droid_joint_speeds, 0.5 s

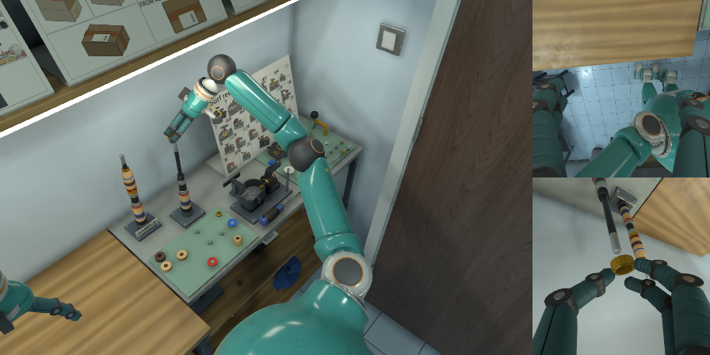R joints 127 58 -50 55 103 -91 -98, 680 -160 344, 33 53 -78, -69 70 18, 16, tips 0 -16 145, 12 22 147, -12 11 144. L joints 54 141 14 98 -32 115 -58, 293 328 396, 0 0 -100, 0 -100 0, 126, tips 0 75 145, 12 -74 147, -12 -74 147. Torso joints 354. Base. Camera -176 228 1058, 55 -46 -70, -64 -77 1

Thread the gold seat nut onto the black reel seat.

[-0.07, -0.01, 0.02, -0.04, 0.05, -0.01, -0.01, 0.99, 0.000, 0.000, 0.000, 0.000, -0.004, -0.002, 0.000, 0.000, 0.000, 0.00, 0.00, 0.00, 0.00, 0.00, 0.00, 0.00, 0.00, 0.000, 0.000, 0.000, 0.000, 0.000, 0.000, 0.000, 0.000, 0.000, 0.000, 0.000, 0.000, 0.000]
